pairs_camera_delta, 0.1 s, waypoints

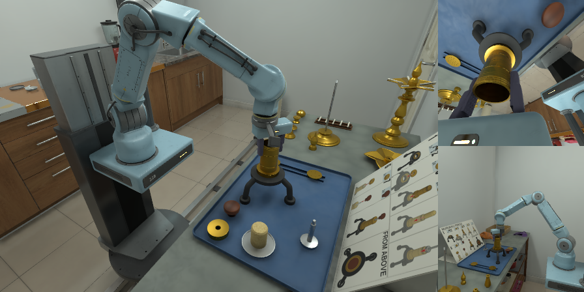R 124 14 695, 2 85 53, -95 19 -25, 51. Base. Camera 552, -3 -85 -52

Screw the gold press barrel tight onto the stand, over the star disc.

position x=+2 y=-9 z=+15 rotation rx=+1.1 ry=+36.4 rz=+22.5 grip=-10 | base forward=+0 left=+0 turn_left=+0.0
